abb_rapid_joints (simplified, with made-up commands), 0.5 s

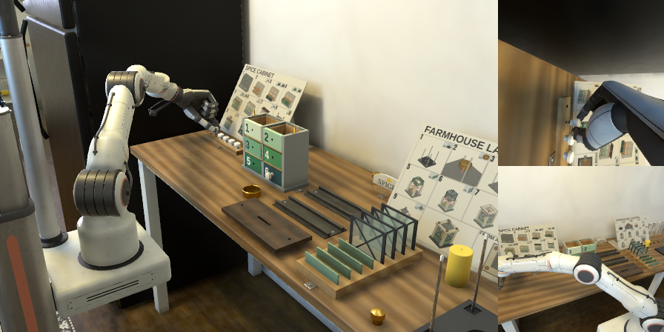R joints -55 51 57 -77 64 12, 672 539 58, 46 -54 -71, 77 64 1, 5, tips 21 48 176, 22 85 177, 10 62 91, -14 58 81, -31 59 74. Torso joints 363. Base. Camera -218 -1162 694, 48 78 -39, 85 -53 -2
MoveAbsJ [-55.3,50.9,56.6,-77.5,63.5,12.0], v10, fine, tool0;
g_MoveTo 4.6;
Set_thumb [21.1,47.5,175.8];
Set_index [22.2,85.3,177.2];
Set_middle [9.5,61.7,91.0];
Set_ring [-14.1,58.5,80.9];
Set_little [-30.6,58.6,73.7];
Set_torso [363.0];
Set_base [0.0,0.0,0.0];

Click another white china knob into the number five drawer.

MoveAbsJ [-57.4,47.8,56.9,-86.4,70.2,26.9], v150, fine, tool0;
g_MoveTo 0.0;
Set_thumb [22.2,62.6,171.1];
Set_index [24.3,71.0,172.7];
Set_middle [9.5,63.9,89.3];
Set_ring [-14.7,60.2,80.3];
Set_little [-30.3,59.4,71.8];
Set_base [-0.1,0.2,0.0];
